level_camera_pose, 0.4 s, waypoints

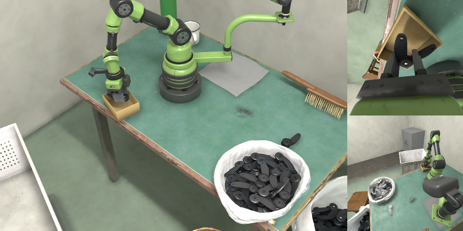R -242 1093 1193, 7 100 -2, 19 0 98, 33. Camera 1165, -3 71 70, 100 4 0
R439773548507600498519500598033

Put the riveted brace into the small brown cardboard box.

R439785548507600498518500598000
